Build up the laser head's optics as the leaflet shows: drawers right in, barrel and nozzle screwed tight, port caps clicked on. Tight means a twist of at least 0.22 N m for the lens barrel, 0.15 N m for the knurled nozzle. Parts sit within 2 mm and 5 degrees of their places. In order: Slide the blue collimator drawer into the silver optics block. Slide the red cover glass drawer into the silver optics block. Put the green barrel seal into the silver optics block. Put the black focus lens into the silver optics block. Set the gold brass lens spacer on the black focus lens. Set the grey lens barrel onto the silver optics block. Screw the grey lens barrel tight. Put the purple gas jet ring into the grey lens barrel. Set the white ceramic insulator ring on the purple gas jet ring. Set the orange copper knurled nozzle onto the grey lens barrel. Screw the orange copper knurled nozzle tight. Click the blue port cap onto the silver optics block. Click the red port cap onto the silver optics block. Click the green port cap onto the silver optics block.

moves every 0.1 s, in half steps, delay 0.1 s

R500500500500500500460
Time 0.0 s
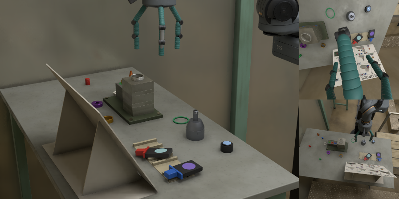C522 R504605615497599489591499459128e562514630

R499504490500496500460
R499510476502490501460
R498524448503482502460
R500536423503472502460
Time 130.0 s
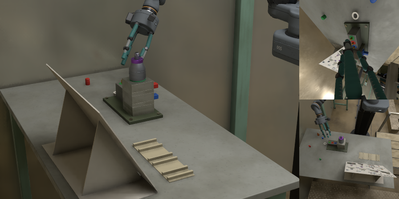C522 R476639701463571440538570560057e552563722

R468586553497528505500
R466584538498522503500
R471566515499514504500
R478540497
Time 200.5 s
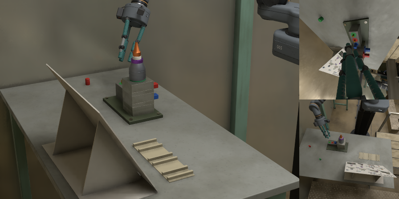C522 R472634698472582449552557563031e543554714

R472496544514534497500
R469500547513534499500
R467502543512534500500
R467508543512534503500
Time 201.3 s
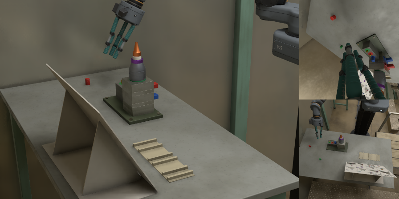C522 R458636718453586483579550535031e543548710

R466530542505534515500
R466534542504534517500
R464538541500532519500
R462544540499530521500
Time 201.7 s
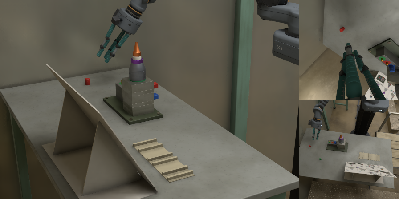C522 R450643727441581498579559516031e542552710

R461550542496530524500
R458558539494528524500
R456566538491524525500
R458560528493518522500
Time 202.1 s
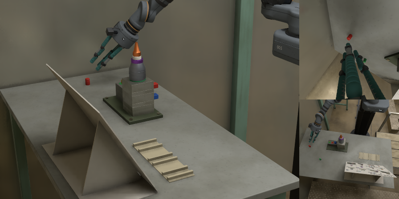C522 R443653735431572508572570499031e541569712

R471544515497508512500
R482526505500502507500
hold
hold
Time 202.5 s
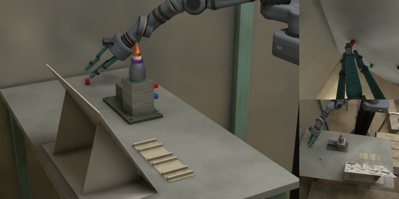C522 R436663739425565511564576491031e541587713

R500500500
hold
hold
hold
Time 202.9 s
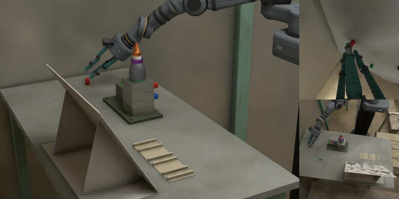C522 R436663739424564511564577491031e541588713

R493508503500500500508
R485516505
R480524501498502499500
R479526503
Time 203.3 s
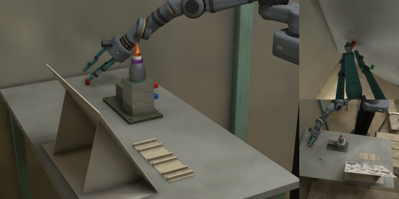C522 R434665739424564511564577490039e539590712

R481522504
R486518503
R493510500
hold
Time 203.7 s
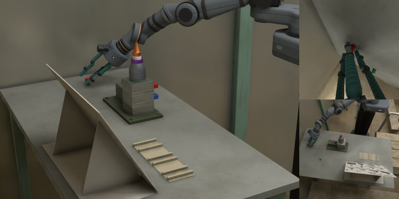C522 R430670740425565511564576490039e534597708

hold
hold
R500500500500500500461
R498502499
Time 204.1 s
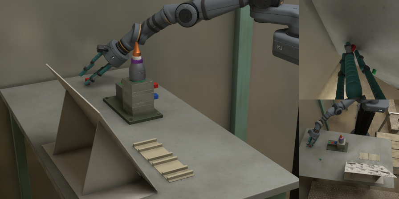C522 R430670740425565511564576490039e534598708

hold
R500500500
hold
hold
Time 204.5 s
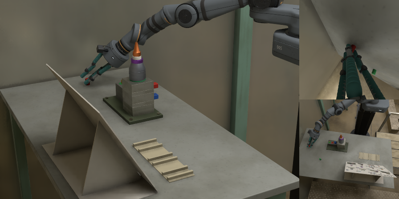C522 R430670740425565511564576490023e534598708

hold
R498496499
R500484500
R504470498500498500500
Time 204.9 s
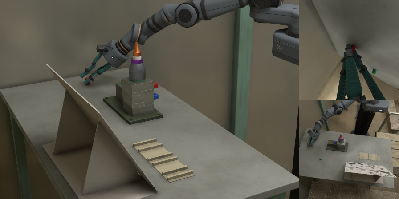C522 R430669740425565511564576490022e534598708

R513458487500488500500
R523452472500478500500
R532454461498470499500
R536458452498464499500
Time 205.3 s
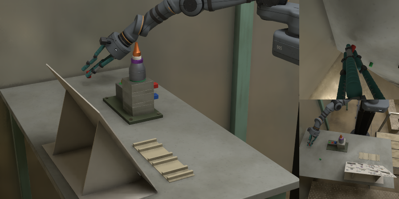C522 R433660736424564504564577497022e538588712

R537464450497462501500
R537468450497460501500e538492522
R536470452498460499500
R539474451498462499500
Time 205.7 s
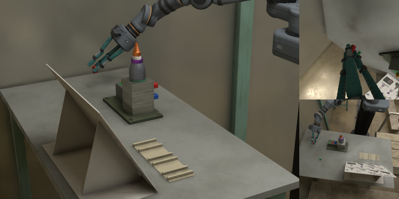C522 R440653727425564486563577512022e547583717

R537478450498462499500
R540478450498460499500
R539478451498460499500
R540480452498462499500
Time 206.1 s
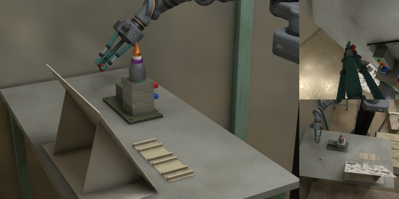C522 R449647715433565463556576532022e550580720

R539482451498462499500
R539484451498462499500
R539486451498462499500
R539488454498462499500
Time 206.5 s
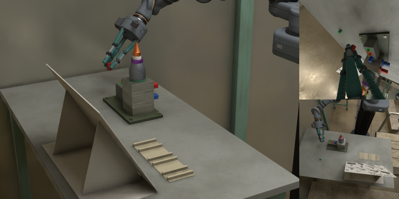C522 R457643705444564448547576544022e550578721

R540490452498462499500
R540492452499462497500
R540496452499462497500
R539502454498464499500
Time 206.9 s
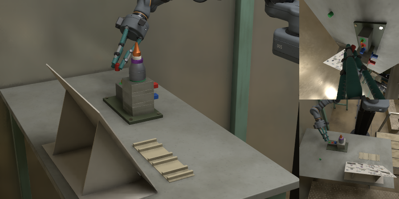C522 R466640694463565434532576556022e546577720

R536510459498466499500
R531518467501472498500
R519524479501482498500
R509526489
